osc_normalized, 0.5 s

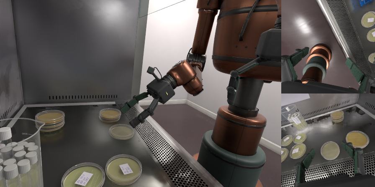R 404 -434 850, 54 -54 -64, -71 -71 0, 106. L 428 -60 973, 0 0 -100, 0 -100 0, 138. Camera 876 -214 1084, -90 -35 -27, -39 92 10

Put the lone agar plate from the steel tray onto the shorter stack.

[0.057, -0.062, -0.238, 0.000, 0.000, 0.000, -0.53, 0.000, 0.000, 0.000, 0.000, 0.000, 0.000, -1.00]
